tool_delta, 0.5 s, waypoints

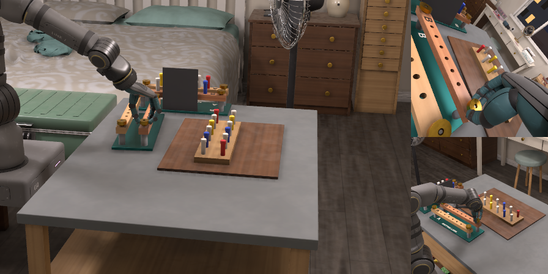R -152 580 1723, -1 100 0, 93 1 36, 18, tips 13 25 104, 18 55 106, 3 55 105. Base. Camera 662, 1 34 94, 100 -2 0

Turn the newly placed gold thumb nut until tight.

R498501497499500627485t501514496i499488496m500494498 B500500500
